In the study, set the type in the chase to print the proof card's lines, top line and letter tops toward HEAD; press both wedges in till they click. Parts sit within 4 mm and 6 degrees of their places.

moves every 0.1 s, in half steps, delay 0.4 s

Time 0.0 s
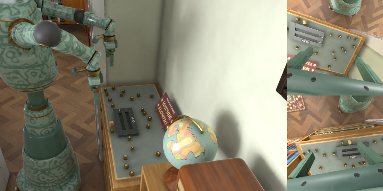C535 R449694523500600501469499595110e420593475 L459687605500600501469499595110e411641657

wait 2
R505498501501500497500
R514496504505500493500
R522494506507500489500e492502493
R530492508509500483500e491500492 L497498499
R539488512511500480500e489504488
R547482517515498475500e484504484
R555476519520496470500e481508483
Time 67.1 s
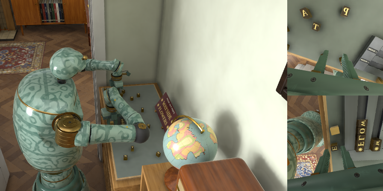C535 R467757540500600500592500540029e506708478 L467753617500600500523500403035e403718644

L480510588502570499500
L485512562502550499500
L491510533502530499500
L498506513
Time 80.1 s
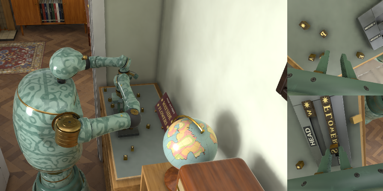C535 R478754571500600500403500477019e496707501 L479749616500600500443500418029e415712643

hold
R498502501500498500500
R497504502500496500500
R497512502
R497518499
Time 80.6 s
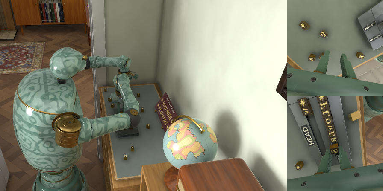C535 R478754571500600500403500478019e496707501 L479749616500600500443500418029e414712643

R499520498
R499520498
R499518498
R499514498
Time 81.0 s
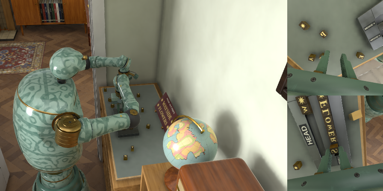C535 R477756572500600500403500476019e495708501 L479749616500600500443500418029e414712643

R501510497
R501504495
hold
hold
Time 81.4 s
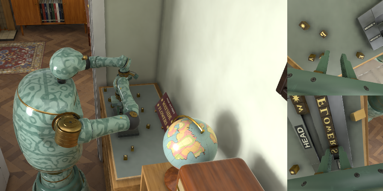C535 R477760572500600500403500476019e495711500 L479749616500600500443500418029e415712643

R500500500
hold
R499500498500500500510
hold
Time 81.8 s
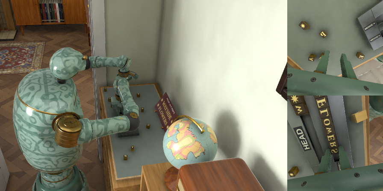C535 R477761571500600500403500476019e495711500 L479749616500600500443500418029e414712643

hold
R500498500
R500496500 L497500506
R500480500 L496510544
R499464498 L492522586
R502466487500492500500 L491530607
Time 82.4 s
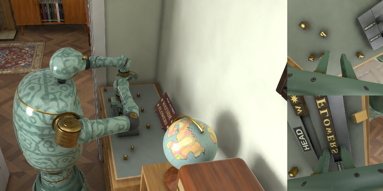C535 R477761571500600500403500476029e495711500 L479749616500600500443500418029e415712643

R508476470500482500506 L491530605
R517488442500466500500 L494518566
R525496416500450500500
R531498394499436498500
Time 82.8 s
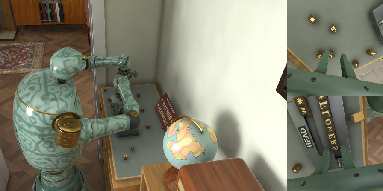C535 R478756570500600500403500474029e496708499 L478753631500600499442499418029e409714644

R533498381497428499500 L499498498
R534500379498426501500
R534500379498426501500
R533500377498426501500
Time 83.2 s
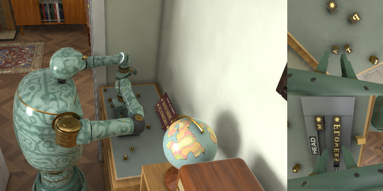C535 R483754554501600501417501444035e504705484 L477756640500600500442499418029e407716644

R534500379498426501500
R532504389500432500500
R529508402499440498500
R519510429497456499500
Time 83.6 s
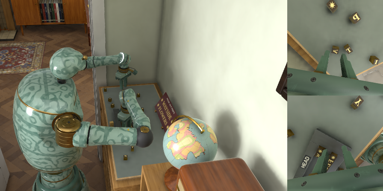C535 R490754529500600501458501409035e510700458 L477756640500600500442500418029e407716644

R512510456498472501500
R504506479
hold
R501500497499500498500
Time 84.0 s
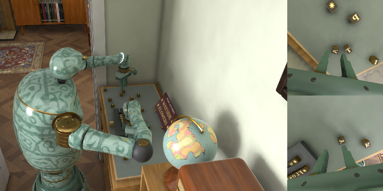C535 R496756509500600500499500400035e508696437 L477755640500600500442500418029e407716644

R500500500
hold
hold
hold
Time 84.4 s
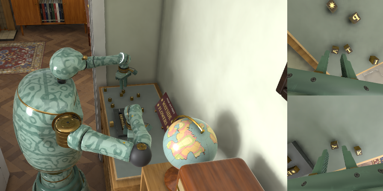C535 R497757506500600500505500400035e507696434 L477756640500600500442500418029e407716644

L498510501
L497522502500502500500
L497528502
L498526501
L498520501
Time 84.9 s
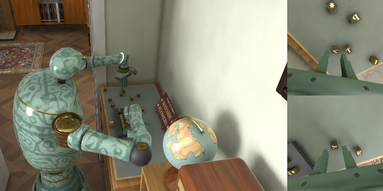C535 R497757506500600500505500400035e507696434 L477756640500600500442500418029e406716644

L497512499502500499479
hold
hold
L500500500
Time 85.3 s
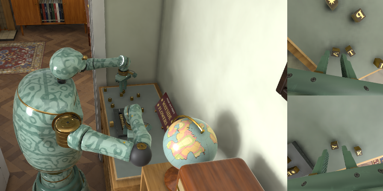C535 R497757507500600500505500400035e507696434 L476762640499600500442499419029e406719643

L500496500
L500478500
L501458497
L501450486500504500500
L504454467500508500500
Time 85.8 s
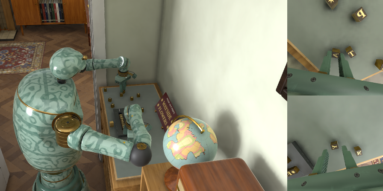C535 R497757506500600500505500400035e507696434 L476762640500600500442500419019e405719643

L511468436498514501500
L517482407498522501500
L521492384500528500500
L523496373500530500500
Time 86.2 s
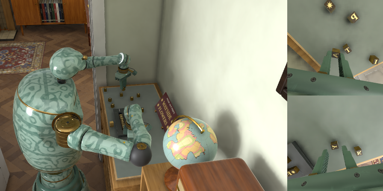C535 R497757507500600500505500400035e507696434 L477754637500600501439501420020e407715644

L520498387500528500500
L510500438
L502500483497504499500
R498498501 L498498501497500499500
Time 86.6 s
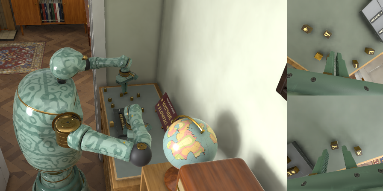C535 R497757507500600500505500400035e507696434 L481751614500600501426500433006e417715641

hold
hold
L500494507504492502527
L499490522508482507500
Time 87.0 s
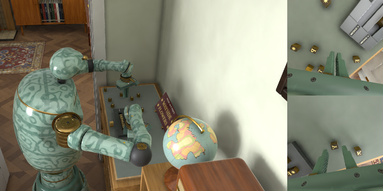C535 R497757507500600500505500400035e507696434 L483751607500600500421500438006e422715639

L498488540514468513500
L498490557519454521500
L498498568522442529500e530436499
L497504574520434535500e537432492
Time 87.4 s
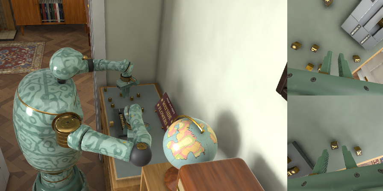C535 R497757507500600500505500400035e507696434 L483750608498600503425500434033e422713639

L495508575517430537500e539440484
L494508573512432537500e546448476
L494514566508438534500e554466469
L498520557505446532500
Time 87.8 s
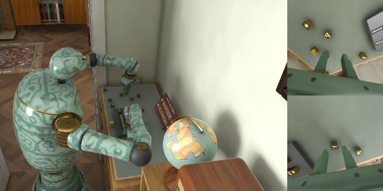C535 R497757506500600500505500400035e507696434 L482750622475596511457499410033e428701639

L500522539501460522500
L498518524501476513500
L496510509500490507500
hold
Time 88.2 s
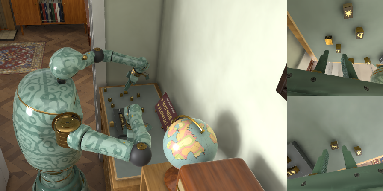C535 R497757507500600500505500400035e507696434 L481753636448585498503500400033e439694633

hold
hold
hold
hold
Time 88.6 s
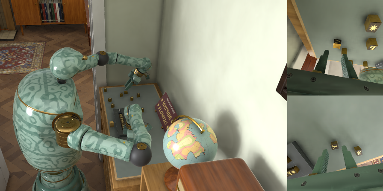C535 R497757507500600500505500400035e507696434 L481755639443582492514500401033e443696629

L498500501
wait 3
L499506498500496500500
L499516498500494500500
L500522500500494500500
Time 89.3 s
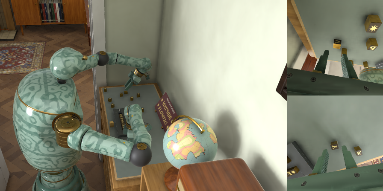C535 R497757507500600500505500400035e507696434 L481756639443582492514500401033e443696629

L500522500
L499522498
L501520497
L500516500
L500510500502500499475
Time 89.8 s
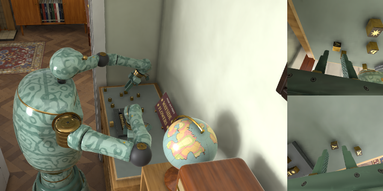C535 R497757507500600500505500400035e507696434 L481759639443582490517500402033e444699628

L500504500
hold
hold
L498498501
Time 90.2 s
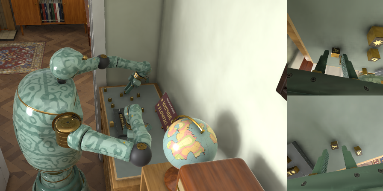C535 R497757507500600500505500400035e507696434 L481763639443582490517500401031e444701627

L498482501
L500464500499498498500
L504464495500494493500
L507476492503490485500
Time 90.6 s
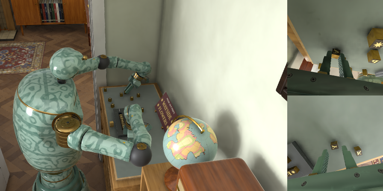C535 R497757506500600500505500400035e507696434 L481763639443582491517501401019e444701627

L516476484507478468500
L525472476512468454500
L531476470522460443500
L536490467527454438500
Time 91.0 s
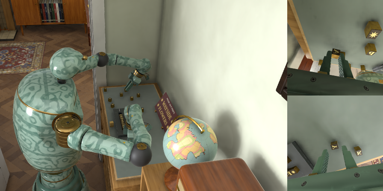C535 R497757506500600500505500400035e507696434 L482757638448585489521501402019e441697631

L540498465533454437500e431498533
L540500465538454441500
L540498465544454444500
L540500465547454450500
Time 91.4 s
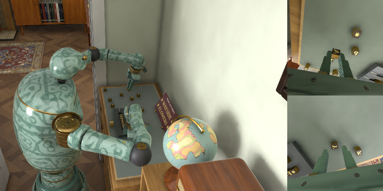C535 R497757506500600500505500400035e507696434 L489754633486599495547502412019e424695642

L542500464553454453500
L541502467556454456500
L536514470553458464500
L532524472550462471500
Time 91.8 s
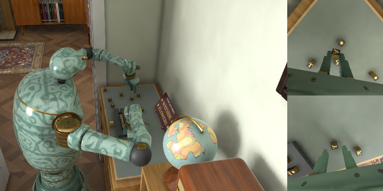C535 R497757507500600500505500400035e507696434 L497754626523593528574502433019e421694643

L524522481539472480500
L516516488525482488500
L504518495
L499522498
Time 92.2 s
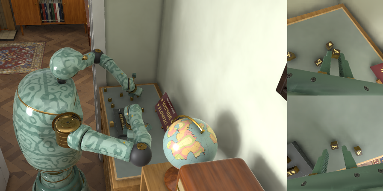C535 R497757506500600500505500400035e507696434 L505757619530567567591501459019e441697631

L497520499500500500500
L498516501
L498510501
L500506500
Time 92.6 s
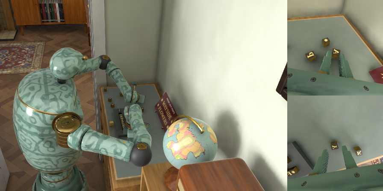C535 R497757507500600500505500400035e507696434 L507761618528558577594500466019e447701624

hold
hold
hold
L500500500500500500500
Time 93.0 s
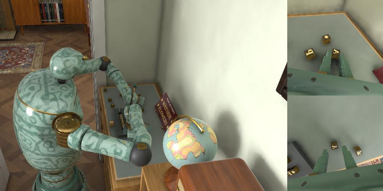C535 R497757506500600500505500400035e507696434 L507763618528557577594500466019e448702624

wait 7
L500500500500500500516
L497500499
L497500499
L497500499498500501500
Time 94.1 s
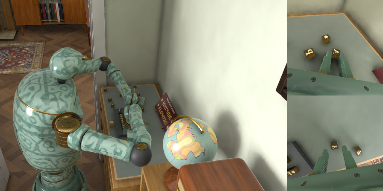C535 R497757506500600500505500400035e507696434 L507763618528557577594500466019e448702624

L500494500
L500476500
L500460500
L498464501492500502500
